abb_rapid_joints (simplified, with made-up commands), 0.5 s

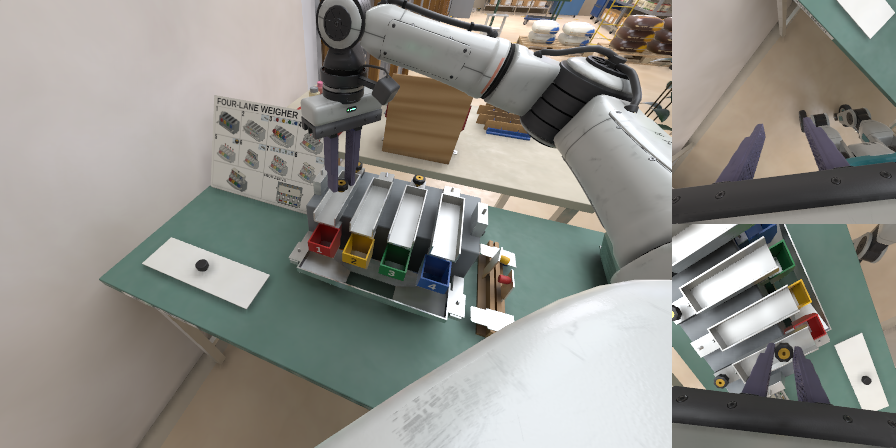R joints 94 42 -80 87 93 -103 -139, 511 -239 1042, 0 0 -100, -9 100 0, 29. L joints 129 78 -103 125 111 -105 49, 320 335 1091, 0 0 -100, 1 -100 0, 61. Torso joints 389. Base. Head -27 46. Camera 141 -37 1359, 61 -32 -72, -46 -89 0
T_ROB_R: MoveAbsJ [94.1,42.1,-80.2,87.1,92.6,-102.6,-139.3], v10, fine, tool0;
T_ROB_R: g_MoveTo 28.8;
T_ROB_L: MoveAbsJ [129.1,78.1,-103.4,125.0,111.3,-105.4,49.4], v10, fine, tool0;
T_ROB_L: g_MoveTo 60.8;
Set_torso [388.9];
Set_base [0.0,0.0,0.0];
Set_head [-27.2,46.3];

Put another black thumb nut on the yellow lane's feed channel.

T_ROB_R: MoveAbsJ [92.9,47.2,-80.0,68.1,87.1,-102.2,-155.4], v300, fine, tool0;
T_ROB_R: g_MoveTo 23.1;
T_ROB_L: MoveAbsJ [129.1,78.0,-103.4,125.0,111.4,-105.5,49.4], v10, fine, tool0;
